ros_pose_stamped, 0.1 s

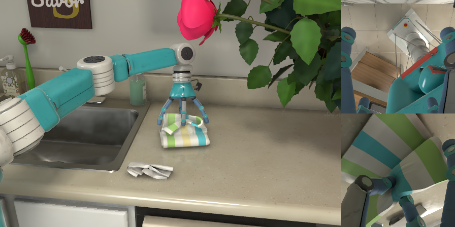R 151 -800 68, -26 16 -95, -81 50 30, 2, tips 0 -13 122, 75 0 122, 0 3 126, -75 0 122. L 288 -42 327, 0 0 -100, 0 -100 0, 126, tips 0 73 123, 73 0 123, 0 -73 123, -73 0 123. Camera -657 -147 578, 73 -54 -42, -60 -80 0
right_pose: {position: {x: 0.1507, y: -0.7996, z: 0.0678}, orientation: {x: 0.482, y: -0.862, z: -0.134, w: 0.075}}
right_gripper: {position: 0.0025}
right_thumb: {thumb_x: 0.0000, thumb_y: -0.0125, thumb_z: 0.1219}
right_index: {index_x: 0.0750, index_y: 0.0000, index_z: 0.1219}
right_middle: {middle_x: 0.0000, middle_y: 0.0034, middle_z: 0.1257}
right_ring: {ring_x: -0.0755, ring_y: 0.0000, ring_z: 0.1216}
left_pose: {position: {x: 0.2877, y: -0.0421, z: 0.3275}, orientation: {x: 1.000, y: 0.001, z: 0.000, w: 0.001}}
left_gripper: {position: 0.1261}
left_thumb: {thumb_x: 0.0000, thumb_y: 0.0727, thumb_z: 0.1231}
left_index: {index_x: 0.0728, index_y: 0.0000, index_z: 0.1231}
left_middle: {middle_x: 0.0000, middle_y: -0.0728, middle_z: 0.1231}
left_ring: {ring_x: -0.0728, ring_y: 0.0000, ring_z: 0.1231}

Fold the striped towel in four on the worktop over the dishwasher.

right_pose: {position: {x: 0.1624, y: -0.8064, z: 0.0552}, orientation: {x: 0.484, y: -0.865, z: -0.118, w: 0.064}}
right_gripper: {position: 0.0000}
right_thumb: {thumb_x: 0.0000, thumb_y: 0.0110, thumb_z: 0.1059}
right_index: {index_x: 0.0759, index_y: 0.0000, index_z: 0.1217}
right_middle: {middle_x: 0.0000, middle_y: -0.0347, middle_z: 0.0906}
right_ring: {ring_x: -0.0761, ring_y: 0.0000, ring_z: 0.1214}
left_pose: {position: {x: 0.2876, y: -0.0419, z: 0.3274}, orientation: {x: 1.000, y: 0.001, z: 0.000, w: 0.001}}
